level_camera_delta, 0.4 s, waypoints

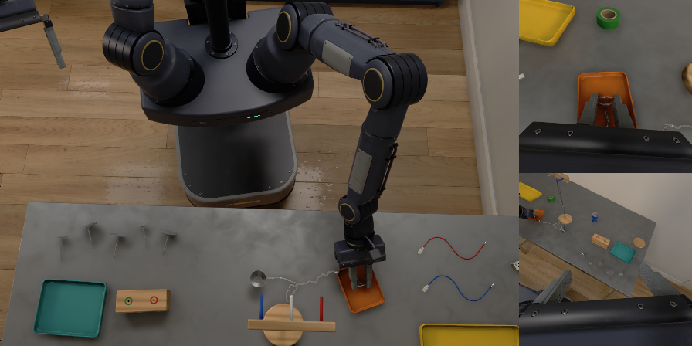R -421 741 432, 22 65 -73, -85 -24 -47, 110. L 249 1169 94, 12 70 -71, -99 0 -17, 23. Camera 1191, 0 95 31, 100 0 0

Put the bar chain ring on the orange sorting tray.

R500500500 L500500500500500500514
